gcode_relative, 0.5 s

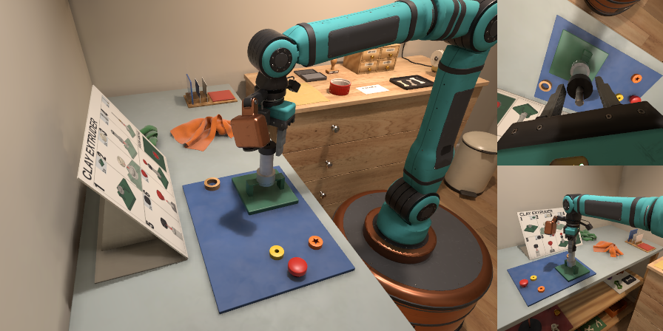R 640 5 164, 0 0 -100, -63 78 0, 56. Camera 909 615 578, -28 -77 -58, -94 34 1

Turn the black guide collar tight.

G91 G1 X-0.7 Y-0.1 Z0.0 A0.2 B0.0 C55.2 S56.0
